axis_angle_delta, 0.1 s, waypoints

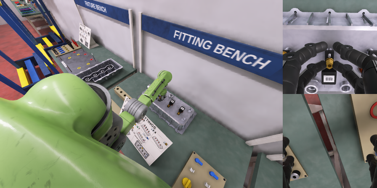R 147 -494 167, 0 0 -100, 42 91 0, 126, tips 18 -74 147, 18 74 147, -18 74 147, -18 -74 147. L 556 213 124, 0 1 -100, 14 99 1, 7, tips 19 12 147, 18 -11 147, -18 -12 147, -18 12 147. Base. Head 38 53. Camera 91 45 806, 47 37 -80, 61 -79 0

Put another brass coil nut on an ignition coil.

right position: 0.0 0.1 0.0; index: 0.0 0.0 0.0; middle: 0.0 0.0 0.0
left position: 0.0 -0.1 -1.6; gripper: 0.6; thumb: 0.0 0.0 0.1; index: 0.0 0.0 0.1; middle: 0.0 1.1 -0.5; ring: 0.0 -1.1 -0.5
base: 0.0 0.0 0.0
head: -0.1 0.0
